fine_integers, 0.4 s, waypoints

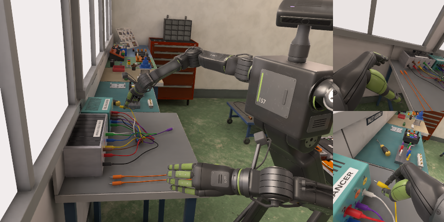R 457 -642 86, 42 -16 -89, -36 -93 0, 2, tips 17 34 125, 16 57 125, 6 45 63, -10 42 56, -22 41 51. L 526 161 191, -2 -85 -53, -96 17 -23, 96, tips 15 12 123, 21 -106 124, 4 -106 125, -13 -107 122, -28 -104 102. Base. Camera 872 685 602, -42 -83 -36, -90 42 6
45720,-64162,8565,29301,-5406,6965,198,1689,3392,12465,1595,5683,12524,643,4498,6345,-1043,4219,5622,-2182,4147,5141,52595,16066,19113,13810,-18745,10210,9600,1505,1199,12309,2111,-10567,12423,400,-10620,12530,-1256,-10691,12154,-2816,-10436,10223,0,0,0

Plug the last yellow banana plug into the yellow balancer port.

47329,-64475,8644,29296,-5178,7006,41,1662,4261,12152,1699,4957,12317,638,4500,6337,-1018,4211,5631,-2111,4063,5207,52655,16065,19084,13814,-18748,10203,9600,1503,1195,12310,2112,-10563,12425,400,-10616,12531,-1257,-10692,12153,-2816,-10434,10224,-3,-7,-3
